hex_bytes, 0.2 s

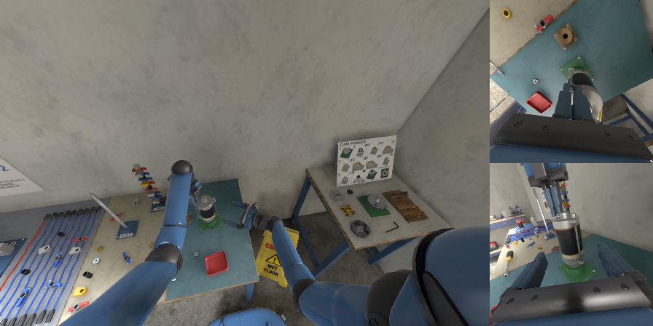R -75 776 442, -94 9 33, 33 0 94, 94. L -244 719 468, 0 100 0, 55 0 83, 9. Base. Camera 939, 0 70 71, 100 0 0

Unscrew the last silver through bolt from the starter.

80080080080080080000080A7FC8007FB804277FFF800800800
